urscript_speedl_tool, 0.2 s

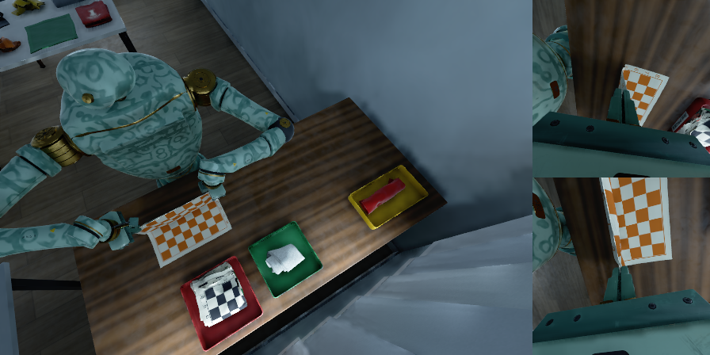R -460 838 189, 11 96 26, 51 17 -84, 2. L -206 840 333, -21 97 8, 47 17 -87, 2. Base. Camera 1005, 0 91 42, 100 0 0

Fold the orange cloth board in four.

speedl(in_tool([0.000, 0.000, 0.000, 0.00, 0.00, 0.00]), a=5) # right
rq_move(247) # right
speedl(in_tool([0.000, 0.000, 0.000, 0.00, 0.00, 0.00]), a=5) # left
rq_move(248) # left
set_base([0.000, 0.000, 0.00])
